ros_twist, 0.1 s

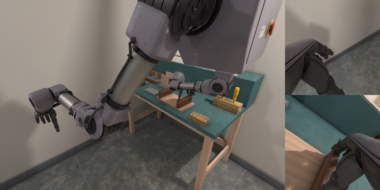R 362 -454 100, 0 -4 -100, -17 -98 4, 96, tips 15 -13 123, 26 104 125, 5 106 126, -16 107 122, -39 101 104. L 594 423 209, 0 0 -100, -100 0 0, 96, tips 15 12 123, 26 -105 124, 5 -106 125, -16 -106 122, -40 -102 103. Base. Camera -154 489 669, 65 -60 -47, -70 -72 -4

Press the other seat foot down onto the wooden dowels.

right_twist: {linear: {x: -0.001, y: 0.000, z: 0.020}, angular: {x: 0.00, y: 0.00, z: 0.00}}
right_gripper: {position: 0.087}
right_thumb: {thumb_x: 0.000, thumb_y: 0.013, thumb_z: 0.009}
right_index: {index_x: -0.002, index_y: -0.029, index_z: 0.001}
right_middle: {middle_x: 0.000, middle_y: 0.008, middle_z: -0.019}
right_ring: {ring_x: 0.001, ring_y: -0.020, ring_z: 0.000}
right_little: {little_x: 0.006, little_y: -0.021, little_z: 0.015}
left_twist: {linear: {x: 0.000, y: 0.000, z: 0.000}, angular: {x: 0.00, y: 0.00, z: 0.00}}
left_gripper: {position: 0.096}
left_thumb: {thumb_x: 0.000, thumb_y: 0.000, thumb_z: 0.000}
left_index: {index_x: 0.000, index_y: 0.000, index_z: 0.000}
left_middle: {middle_x: 0.000, middle_y: 0.000, middle_z: 0.000}
left_ring: {ring_x: 0.000, ring_y: 0.000, ring_z: 0.000}
left_little: {little_x: 0.000, little_y: 0.000, little_z: 0.000}
cmd_vel: {linear: {x: 0.000, y: 0.000}, angular: {z: 0.00}}
